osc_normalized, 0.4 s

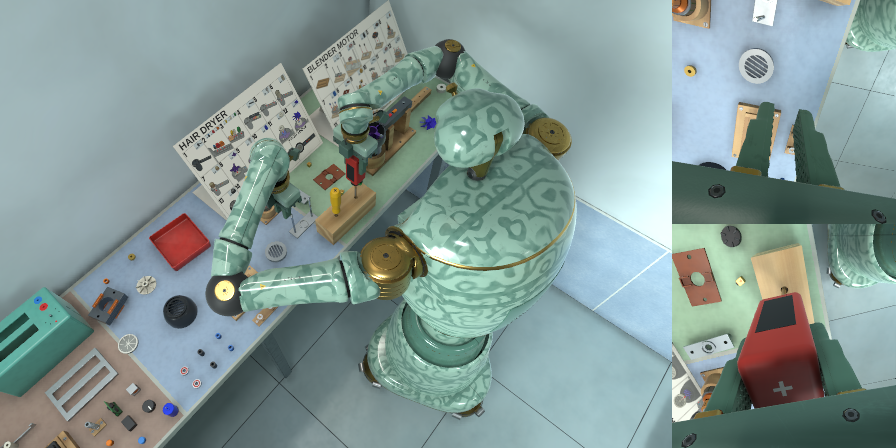R 400 46 1030, 0 0 -100, -99 -14 0, 42. L 398 285 1048, 0 0 -100, -99 -16 0, 18. Base. Camera -185 541 2029, 41 -29 -86, -63 -77 -4

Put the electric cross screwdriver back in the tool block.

[-0.001, 0.002, -0.109, 0.000, 0.000, 0.000, 0.43, 0.000, 0.000, 0.000, 0.000, 0.000, 0.000, 0.68, 0.000, 0.000, 0.000]
